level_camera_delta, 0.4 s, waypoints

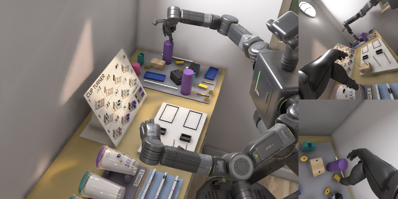R 170 1034 1839, 20 98 4, -26 1 97, 74, tips 15 3 125, 23 91 125, 6 91 125, -10 40 67, -21 40 60. L 71 1005 986, -1 89 45, -2 45 -89, 96, tips 15 12 123, 21 -106 124, 4 -106 125, -13 -107 122, -28 -104 102. Base. Camera 2029, 3 63 77, 100 -6 0

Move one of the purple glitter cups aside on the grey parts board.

R504517531502514500500t500500500i500500500m500500500r500500499l500500499 L500500500 B500500500
